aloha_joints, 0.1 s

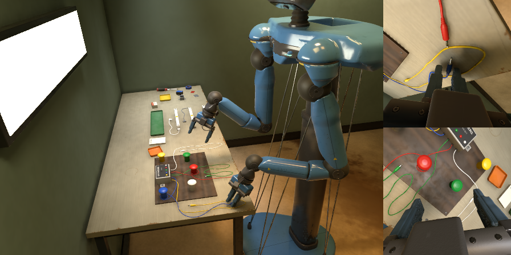R joints 4 -9 141 0 -107 -57, 417 -241 947, 43 -3 -90, 71 -60 36, 94. L joints -25 -25 121 -8 -71 -124, 362 119 781, 45 -6 -89, -43 86 -27, 20. Torso joints 662. Base. Camera 695 1098 1706, -16 -87 -46, -97 22 -7
[-0.434, -0.436, 2.120, -0.146, -1.236, -2.170, 0.21, 0.075, -0.150, 2.462, -0.002, -1.864, -0.991, 1.00, 0.662, 0.000, 0.000, 0.000]

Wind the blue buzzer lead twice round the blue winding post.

[-0.434, -0.436, 2.123, -0.146, -1.239, -2.170, 0.21, 0.075, -0.150, 2.461, -0.001, -1.863, -0.991, 1.00, 0.662, 0.000, 0.000, 0.000]
